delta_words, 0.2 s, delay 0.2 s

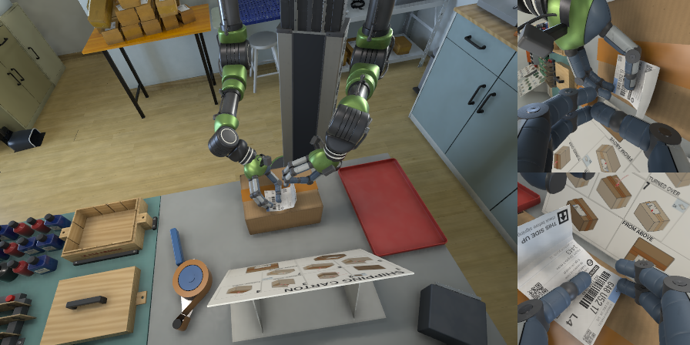R -31 696 419, 37 53 -76, -72 -35 -60, 25, tips 0 -22 145, 12 20 146, -12 21 146. L 27 622 435, -79 60 -11, 60 80 8, 0, tips 0 -4 134, 12 -16 146, -12 -16 147. Base. Camera 1611, -8 79 61, 99 11 0

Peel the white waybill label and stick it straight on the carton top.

R right 1 down 9 away 2 tipleft 1 open 14t500486503i500500500m500500500 L right 2 down 2 near 1 tipaway 0 open 15t500520511i500499500m500500500 B500500500
